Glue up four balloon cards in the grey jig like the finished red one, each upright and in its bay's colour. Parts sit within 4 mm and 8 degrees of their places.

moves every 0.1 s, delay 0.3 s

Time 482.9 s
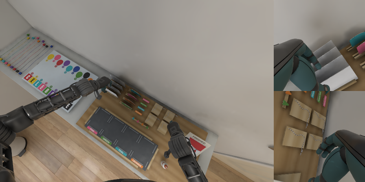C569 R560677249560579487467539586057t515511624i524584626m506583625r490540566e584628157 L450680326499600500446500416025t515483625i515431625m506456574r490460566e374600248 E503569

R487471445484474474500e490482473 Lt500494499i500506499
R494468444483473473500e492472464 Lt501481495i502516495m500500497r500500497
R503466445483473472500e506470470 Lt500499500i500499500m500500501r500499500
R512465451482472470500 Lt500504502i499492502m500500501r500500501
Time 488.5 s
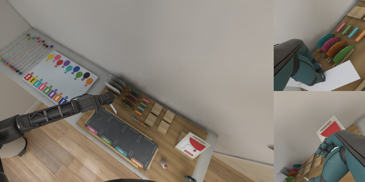C569 R561680185429513569570500572058t515510624i524583626m506583625r490540566e619604161 L459677295485599499425488434000t515460625i517448626m506456567r490459559e370597243 E503569

L536503454497520511500
L536503454497520511500
L536504453497521511500
L536504453498521511500
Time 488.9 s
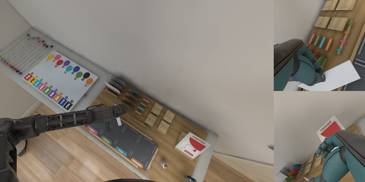C569 R561680185429513569570500572058t515510624i524583626m506583625r490540566e619604161 L473678277470595502413473459000t515460625i517448626m506456567r490459559e379605250 E503569

L536504453498520511500
L536503453497520511500e559522516
L536504453497521511500
L535504454497521511500
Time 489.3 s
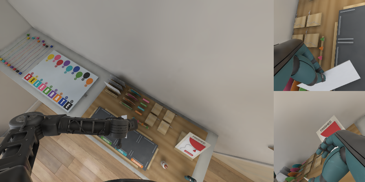C569 R561680185429513569570500572058t515510624i524583626m506583625r490540566e619604161 L487679258457590510410458487000t515460625i517448626m506456567r490459559e396616258 E503569

L535504453497520511500
L535504453497520511500
L533507455498519510500
L529511460498517509500e553513479
